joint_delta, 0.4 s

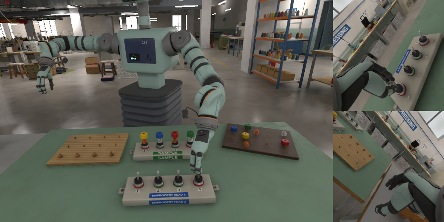R joints 26 91 -24 123 91 -62 42, 429 -331 203, 0 -1 -100, 94 34 0, 50, tips 12 8 105, 20 71 106, 5 70 106. L joints 34 44 0 66 63 -76 20, 583 474 79, 0 0 -100, -100 -9 0, 10, tips 13 -27 104, 20 -49 105, 5 -52 105. Torso joints 319. Base. Camera 1058 604 457, -84 -40 -37, -41 91 -3

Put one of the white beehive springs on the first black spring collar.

R500500500500500500500501t500500500i500500500m500500500 L497492496485490523485490t500492498i499503499m500504498 B500500500
